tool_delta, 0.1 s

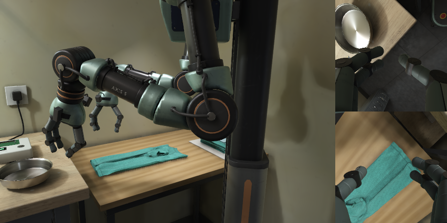R -246 322 1018, -6 98 -19, -98 -2 20, 69, tips 0 -47 145, 12 40 147, -12 38 147. L -266 259 639, -27 94 22, 88 34 -34, 22, tips 0 20 145, 12 -19 147, -12 -19 146. Base. Camera 520, 0 24 97, 100 -1 0

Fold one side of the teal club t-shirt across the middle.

R493505517501497490481t500509500i500488500m500488500 L500500500500500500501t500500500i500499500m500500500
